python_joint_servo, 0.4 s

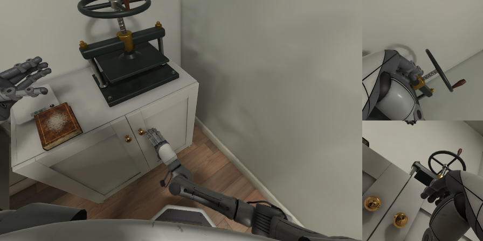R joints 14 10 -71 88 63 38 -50, 477 189 220, 68 66 -31, 22 21 95, 93, tips 10 -3 134, 25 105 135, 6 107 135, -11 107 131. L joints -18 32 47 129 -83 46 -123, 410 403 635, 57 -81 12, -82 -58 -1, 104, tips 9 10 133, 25 -112 135, 7 -113 135, -11 -113 131. Torso joints 615. Camera 126 10 867, 60 6 -79, 10 -99 0
right.servo_j([0.246, 0.171, -1.232, 1.543, 1.099, 0.659, -0.870])
right.gripper.move(0.093)
right.move_thumb(0.010, -0.003, 0.134)
right.move_index(0.025, 0.105, 0.135)
right.move_middle(0.006, 0.107, 0.135)
right.move_ring(-0.011, 0.107, 0.131)
left.servo_j([-0.308, 0.552, 0.814, 2.251, -1.440, 0.797, -2.142])
left.gripper.move(0.104)
left.move_thumb(0.009, 0.010, 0.133)
left.move_index(0.025, -0.112, 0.135)
left.move_middle(0.007, -0.113, 0.135)
left.move_ring(-0.011, -0.113, 0.131)
torso.move(0.615)

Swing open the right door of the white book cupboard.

right.servo_j([0.317, 0.095, -1.276, 1.382, 1.055, 0.767, -0.776])
right.gripper.move(0.079)
right.move_thumb(0.011, 0.005, 0.134)
right.move_index(0.025, 0.098, 0.135)
right.move_middle(0.006, 0.099, 0.135)
right.move_ring(-0.011, 0.099, 0.131)
